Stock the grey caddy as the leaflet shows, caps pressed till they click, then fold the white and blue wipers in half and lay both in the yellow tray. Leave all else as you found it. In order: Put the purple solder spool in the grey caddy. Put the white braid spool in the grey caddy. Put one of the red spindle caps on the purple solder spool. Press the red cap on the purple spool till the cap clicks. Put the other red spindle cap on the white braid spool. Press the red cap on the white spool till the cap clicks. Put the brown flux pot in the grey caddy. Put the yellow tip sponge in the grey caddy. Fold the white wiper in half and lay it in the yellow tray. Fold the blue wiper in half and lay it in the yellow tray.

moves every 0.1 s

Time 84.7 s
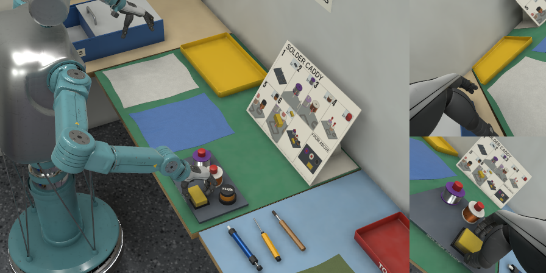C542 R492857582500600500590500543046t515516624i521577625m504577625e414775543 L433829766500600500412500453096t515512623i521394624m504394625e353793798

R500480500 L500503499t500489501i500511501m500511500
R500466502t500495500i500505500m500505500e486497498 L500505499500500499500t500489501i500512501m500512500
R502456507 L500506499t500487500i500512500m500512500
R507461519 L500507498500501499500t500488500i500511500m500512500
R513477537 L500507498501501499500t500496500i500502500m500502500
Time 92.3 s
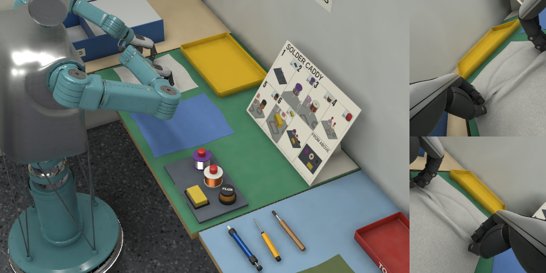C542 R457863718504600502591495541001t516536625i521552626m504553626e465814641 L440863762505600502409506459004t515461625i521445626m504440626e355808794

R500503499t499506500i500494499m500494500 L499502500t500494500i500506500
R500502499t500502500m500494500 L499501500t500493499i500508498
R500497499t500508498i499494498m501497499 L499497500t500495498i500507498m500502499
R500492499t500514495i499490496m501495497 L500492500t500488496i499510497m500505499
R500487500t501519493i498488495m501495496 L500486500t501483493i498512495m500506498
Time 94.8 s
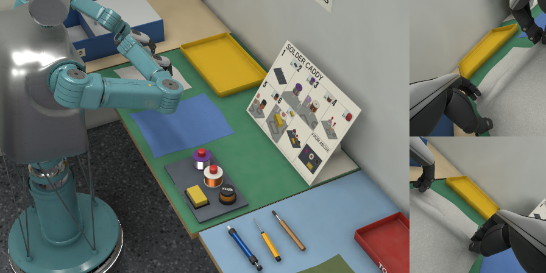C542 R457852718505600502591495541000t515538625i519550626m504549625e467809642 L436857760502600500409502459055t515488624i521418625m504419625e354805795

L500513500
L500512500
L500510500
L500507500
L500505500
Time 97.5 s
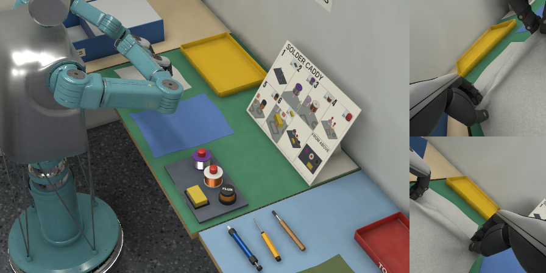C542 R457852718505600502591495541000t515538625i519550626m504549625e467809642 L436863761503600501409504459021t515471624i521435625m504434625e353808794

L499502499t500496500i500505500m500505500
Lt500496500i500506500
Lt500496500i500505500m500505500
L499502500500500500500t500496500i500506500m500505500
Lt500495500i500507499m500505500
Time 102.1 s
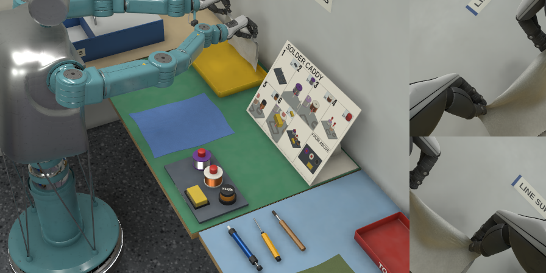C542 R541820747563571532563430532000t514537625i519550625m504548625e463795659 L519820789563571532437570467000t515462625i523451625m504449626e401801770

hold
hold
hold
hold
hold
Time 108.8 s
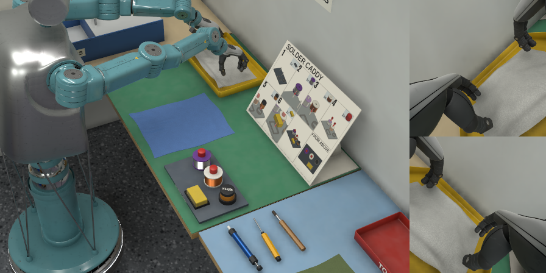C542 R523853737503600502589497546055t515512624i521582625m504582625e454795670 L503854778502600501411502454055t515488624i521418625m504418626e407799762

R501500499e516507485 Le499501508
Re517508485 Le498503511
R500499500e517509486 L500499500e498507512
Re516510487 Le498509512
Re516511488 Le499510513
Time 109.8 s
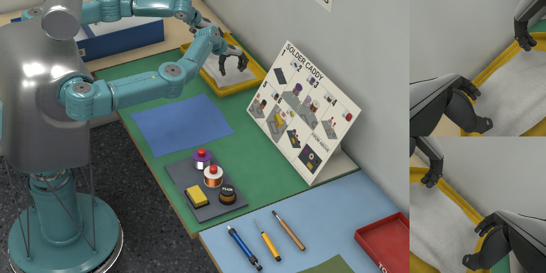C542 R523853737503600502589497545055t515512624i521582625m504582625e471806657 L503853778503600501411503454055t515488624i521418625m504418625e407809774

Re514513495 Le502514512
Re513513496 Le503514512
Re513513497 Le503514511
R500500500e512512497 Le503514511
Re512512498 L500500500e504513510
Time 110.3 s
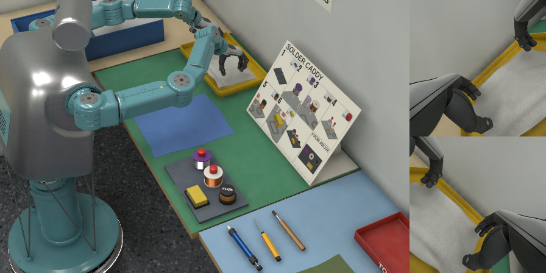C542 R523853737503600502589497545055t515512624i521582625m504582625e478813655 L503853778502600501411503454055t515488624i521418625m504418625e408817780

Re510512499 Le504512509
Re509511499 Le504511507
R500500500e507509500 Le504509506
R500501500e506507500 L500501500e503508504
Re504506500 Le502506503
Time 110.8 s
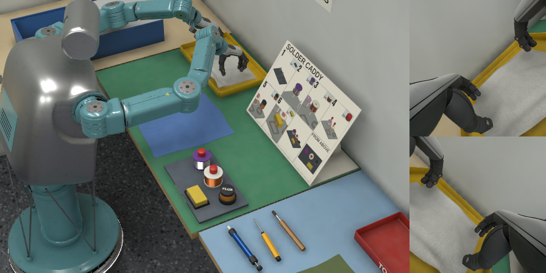C542 R523853737503600502589497545055t515512624i521582625m504582625e483819654 L503853778502600501411502454055t515488624i521418625m504418625e410822784

R500501500e503504500 L500501500e502504502
Re502503500 Le501503502
hold
hold
hold
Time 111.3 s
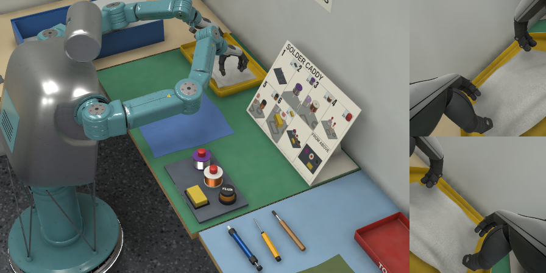C542 R523853737503600502589497545055t515512624i521582625m504582625e484820654 L503853778502600501411503454055t515488624i521418625m504418625e411823785

hold
R502508501 L501508500
R503514502 L501514500
R502517501 L501516500
R500514500 L501514500
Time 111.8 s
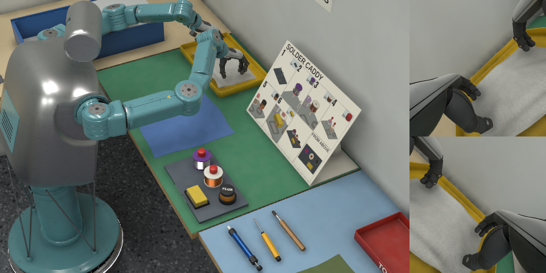C542 R524858737503600502589497545055t515512624i521582625m504582625e484822654 L503858778502600501411502454055t515488624i521418625m504418625e410826785

R500511500500500501500 L500511500
R500509500 L500509500
R500505500 L500505500
hold
L500500500
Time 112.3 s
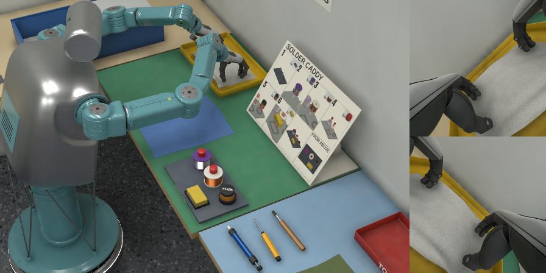C542 R524861737502600502589498545055t515512624i521582625m504582625e484824654 L503862778502600501411502454055t515488624i521418625m504418625e410828785

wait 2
R499501501 L500501500
R497501501 L499502500
R495501501 L497502501
R495500501 L495501502
R494500502 L493501502
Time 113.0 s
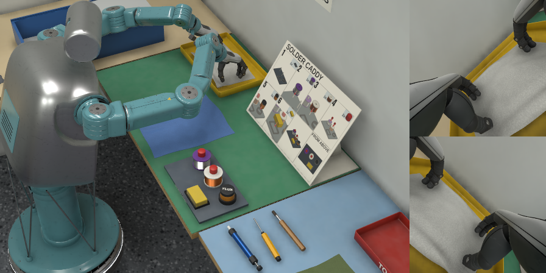C542 R522861737502600502589498545055t515512624i521582625m504582625e484825654 L502862778502600501411502454055t515488624i521418625m504418625e409828786

R494500503 L493501502t500501500
R494501503 L493502504
R494501503 L493502504
R494500503 L492502504
R494500503 L493502504
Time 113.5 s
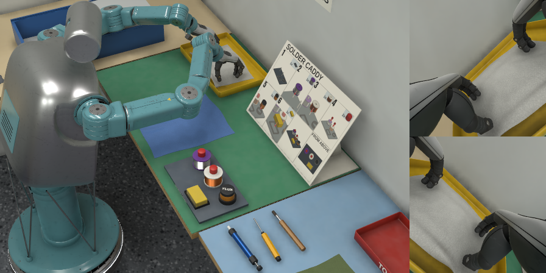C542 R519861738502600502589498545055t515512624i521582625m504582625e483825655 L498861779503600501411503455055t515488624i521418625m504418625e406828788

L495503504
hold
L499502502
hold
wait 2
R500500502
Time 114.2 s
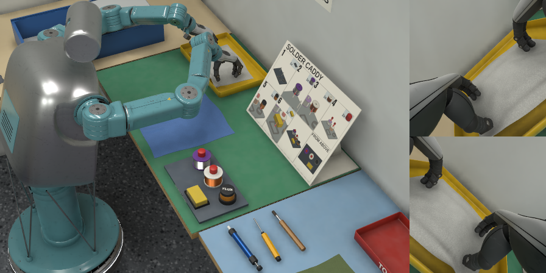C542 R518861739502600502589498545055t515512624i521582625m504582625e483825655 L497862779502600501411503455055t515488624i521418625m504418625e405829789

hold
R500501502
hold
Lt499500500
hold
R498496500 L500499501
R496487499 L500494501
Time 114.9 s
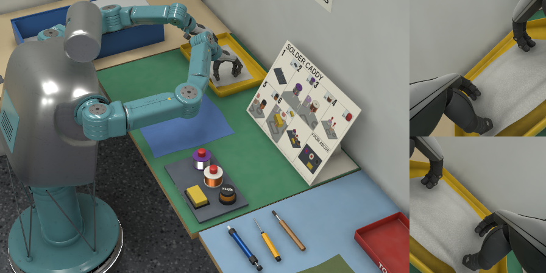C542 R517860739502600502589498545055t515512624i521582625m504582625e483825655 L497861780502600501411502454055t515488624i521418625m504418625e405829789

R495481498 L500490501
R494479497 L500488501
R496484497 L500491500t501500500
Re501492499
hold
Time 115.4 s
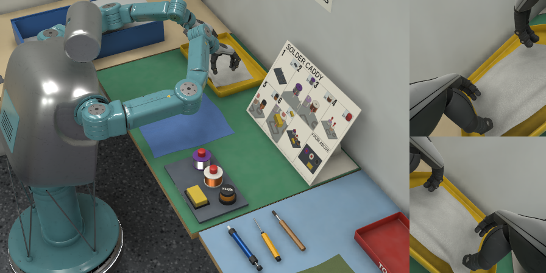C542 R515853738502600502589498545055t515512624i521582625m504582625e484820654 L497857780502600501411502454055t515488624i521418625m504418625e406827789

R500501500 L501500500
hold
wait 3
L500501500
R500501499
hold
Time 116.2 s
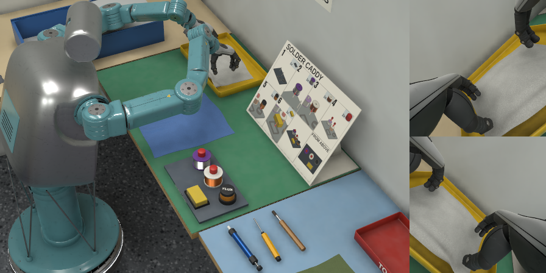C542 R515853738502600502589498545055t515512624i521582625m504582625e484820654 L497857780502600501411502454055t515488624i521418625m504418625e406827789

hold
hold
L500501500
R500501500 Le498496500
Re497498501 L500501500e498494498
R500501501e495496501 L500501500e498493496
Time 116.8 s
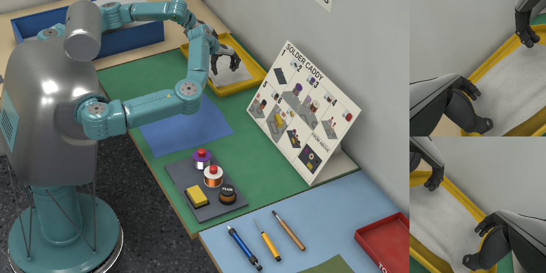C542 R515853737502600502589498545055t515512624i521582625m504582625e483820654 L497857780502600501411502454055t515488624i521418625m504418625e405825789

Re494494500 Le498493495
Re493492500 Le497491494
Re492490499 Le497490493
R500501499e491489500 Le496489492
Re490489500 Le496488491
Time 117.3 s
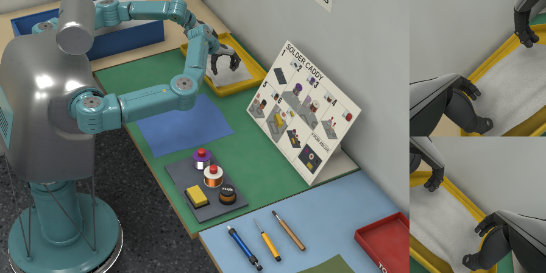C542 R515853738502600502589498545055t515512624i521582625m504582625e479815654 L497857780502600501411502454055t515488624i521418625m504418625e404820785

Re489488501 L500501501e496487490
Re488488502 Le497487490
R500500500e489488502 L500501500e497487490
Re490489502 Le498488491
Re491490502 L500500500e498489491
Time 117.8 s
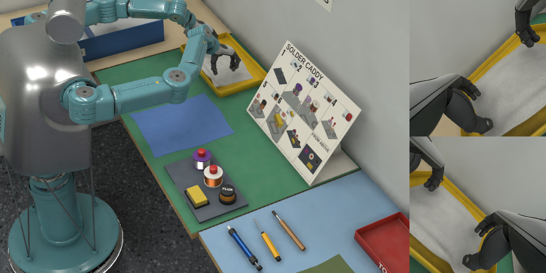C542 R515853738502600501589498546055t515512624i521582625m504582625e473808655 L497857780502600501411502454055t515488624i521418625m504418625e402813780

Re492492502 L500499500e499491492
R500499500e494493502 Le499493494
Re496495501
hold
hold
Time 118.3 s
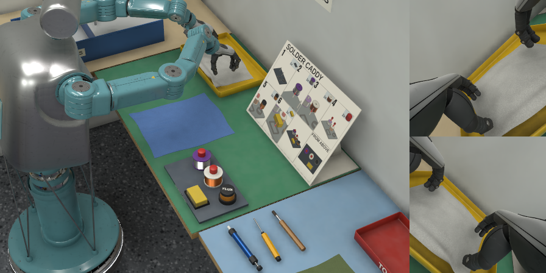C542 R515853738502600501589498545055t515512624i521582625m504582625e470805655 L497857780502600501411502454055t515488624i521418625m504418625e402810777

hold
hold
hold
L499499507500493501500t500501500i500499500m500499500
L498499514500485501500
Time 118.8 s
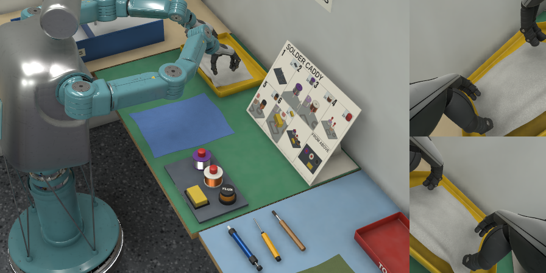C542 R515853738502600502589498545055t515512624i521582625m504582625e471805655 L497857782501600501414502448056t515489624i521418625m504418625e402810777

L498499516499482501500
L498499514499484501500
L499499509500490501500
hold
hold
hold
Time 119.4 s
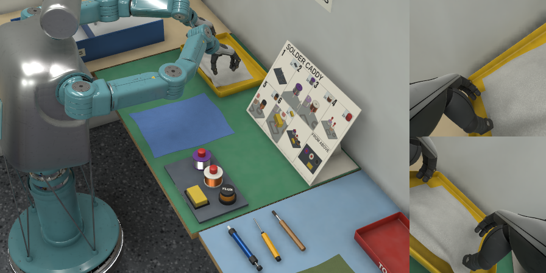C542 R515853738502600502589498545055t515512624i521582625m504582625e471805655 L496857787500600500426500433057t515489624i521418625m504417625e404809775

L501505500
L502509501
L502510501
L502508501500499500500
L501507501
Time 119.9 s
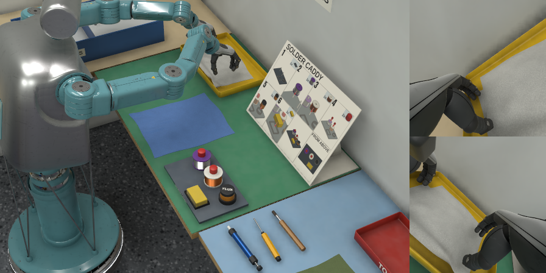C542 R515853738502600502589498545055t515512624i521582625m504582625e471805655 L497861787500600500426500432057t515489624i521418625m504417625e405810773

L500505501
L500503500
hold
L500501500
hold
Lt500503500i500497500m500497500
L501501501500502500500
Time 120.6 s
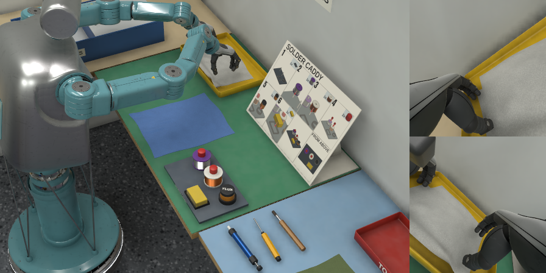C542 R515853738502600502589498545055t515512624i521582625m504582625e471805655 L497862787500600500426500433059t515490624i521416625m504416625e406811773

L502501501500503500500t500503500
L503501501500503500500t499506500i500497500m500497500
L503501501500503500500i500498500m500498500
L503501501500503499500t499507500i500495500m500495500
L503501501500503499500t500507500
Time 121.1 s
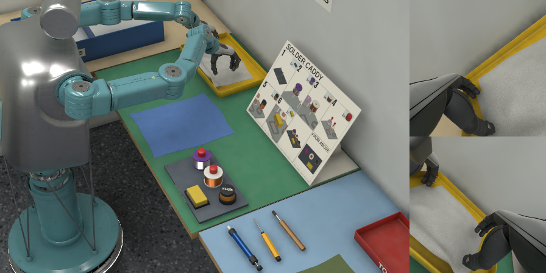C542 R515853738502600502589498545055t515512624i521582625m504582625e471805655 L499862788500600500422500437071t515497624i521411625m504411625e406811772

hold
hold
Lt500501500
Lt500496501i500504501m500502500
L500500500t501487501i500509501m500504500
L500497500t501479500i500514500m500507499
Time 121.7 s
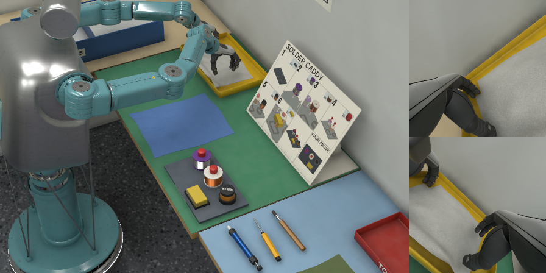C542 R515853738502600502589498545055t515512624i521582625m504582625e471805655 L499862788500600500422500438070t515498625i521414626m504411625e406811772

L500495501500499500500t502471498i500517499m500509499
L498496500499496501500t503462491i499524495m501515498
L495497498498493503500t499507500i500495500m500502501
L493499498499495502500
L494500498t498523503
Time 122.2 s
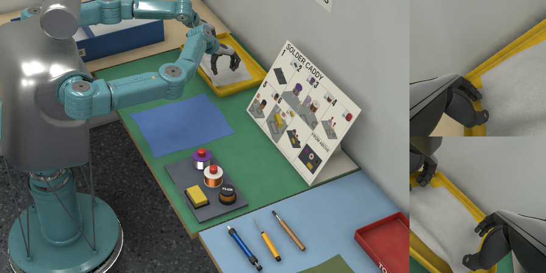C542 R515853738502600502589498545055t515512624i521582625m504582625e471805655 L497860787498600498426497433041t515479624i521424625m504420625e406810772

Lm500498500
L499500499i500498500
hold
hold
L503499501t500501500i500499500m500499500
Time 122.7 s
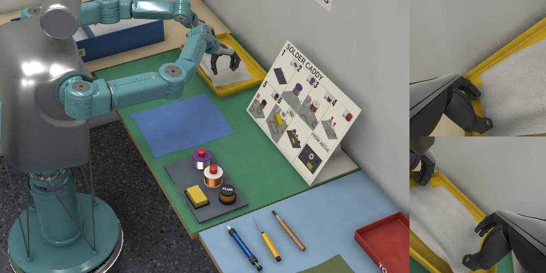C542 R515853738502600502589498545055t515512624i521582625m504582625e471805655 L496861787497600498426497432054t515488624i521419625m504419625e405810773

L506498501500501500500
L508498501
L507499502
L505502501
L502505501
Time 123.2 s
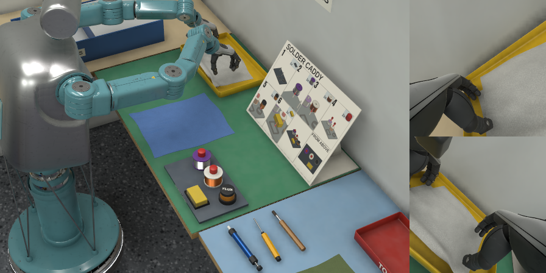C542 R515853738502600502589498545055t515512624i521582625m504582625e471805655 L499860788498600498426497433056t515488624i521418625m504418625e409809769

L500507500
L500506500
L500504500
L500504500
hold
hold
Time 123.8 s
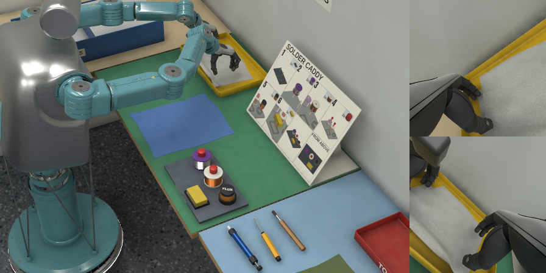C542 R515853738502600502589498545055t515512624i521582625m504582625e471805655 L500862788498600498426498433055t515489624i521419625m504418625e409810769

L499504499501500499500
L499504499502500498500t500502500i501496500m500498500
L498503499501501499500
L497503500500503500500t501503500m500498500
L497503500500504500500t501506500i500497500m500497500
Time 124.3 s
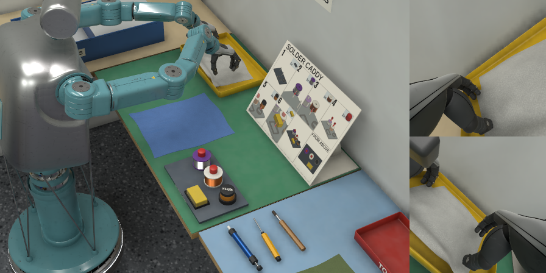C542 R515853738502600502589498545055t515512624i521582625m504582625e471805655 L499862787500600500424500435059t515489624i522415625m504416625e407811771

L497503500500503500500i500499500m500498500
L497503499500503500500t501508500i500497500m500496500
L496503499500503500500i500498500m500498500
L496503500500503500500t500508499i500496500m500495500
L497503500500503500500t500507499
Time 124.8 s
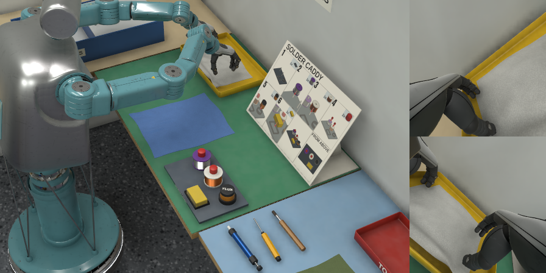C542 R515853738502600502589498545055t515512624i521582625m504582625e471805655 L498862787500600500420500440073t516498624i522411625m504411625e405812774

L498503500
Lt499503500
hold
Lt499500501
Lt499499501
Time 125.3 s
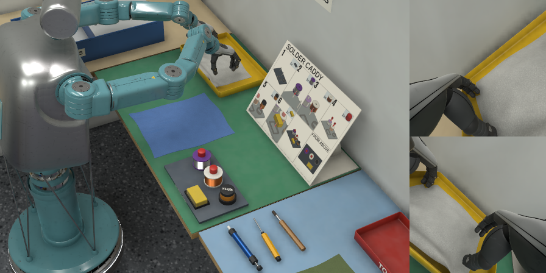C542 R515853738502600502589498545055t515512624i521582625m504582625e471805655 L497862787500600500420500440077t515501624i522410625m504409625e404812774

L499500500t500498500
L499495500t500495500i499503500m500502500
L499491500501498501500t500486501i499509501m500505500
L499492499503494505500t500498500i500499500m501500500
L499497498505492508500t500498500i500501500m500502500
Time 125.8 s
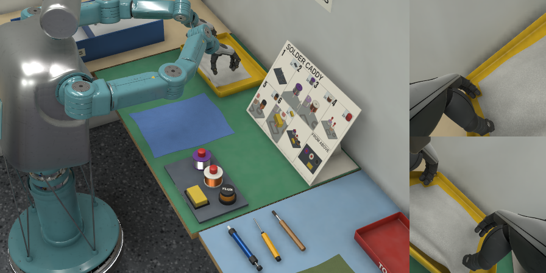C542 R515853738502600502589498545055t515512624i521582625m504582625e471805655 L497859787495600503423498436066t515493625i521413626m504411625e406810773

L498499498506491508500t500498500i500502500m500502500
L498499499505492507500t500501500i500500499m500502500
Lt500495500i500503500m500502500
Lt500501500i500498500m500501500
Li500499500m499500500
Lt500499500i500503500m500504500
